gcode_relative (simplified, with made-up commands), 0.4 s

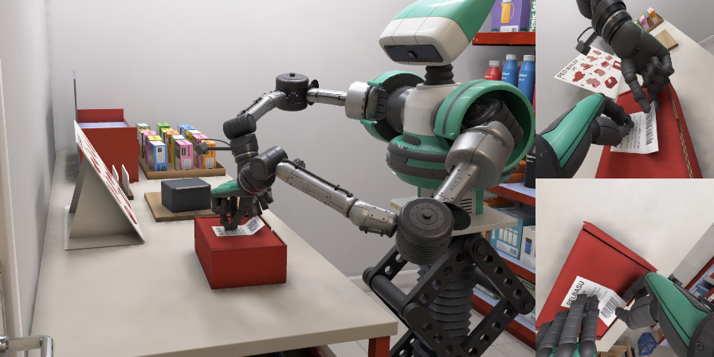R 454 -33 990, -2 86 -50, -22 -50 -84, 0, tips 18 36 124, 17 58 125, 6 45 64, -10 43 56, -22 41 52. L 514 -3 977, 10 -20 -98, -40 89 -22, 0, tips 15 -48 122, 25 -50 125, 5 -50 124, -10 -43 56, -22 -42 51. Base. Camera 773 1298 1379, -25 -94 -22, -97 25 1

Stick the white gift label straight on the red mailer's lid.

T1 G91 G1 X0.0 Y0.0 Z0.0 A0.0 B0.0 C0.0 S11.1
T1 M100 (thumb) -1.0 -2.3 0.0
T1 M100 (index) -1.9 6.4 -0.5
T1 M100 (middle) 0.0 -1.7 4.9
T1 M100 (ring) 0.1 -1.8 7.9
T1 M100 (little) 0.7 -2.6 4.3
